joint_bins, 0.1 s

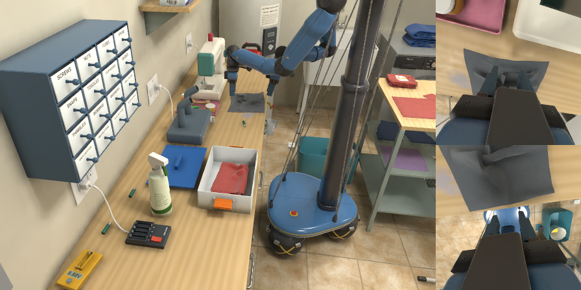R joints -40 -22 124 -7 -92 36, 293 -74 73, 21 1 -98, 5 -100 0, 43. L joints -33 23 73 0 -96 36, 497 -52 67, -1 0 -100, 6 -100 0, 44. Torso joints 830. Base. Camera 252 1697 884, 15 -82 -55, -98 -18 0

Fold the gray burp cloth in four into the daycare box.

135 132 118 130 135 117 118 129 128 120 128 138 134 120 128 128 128 128
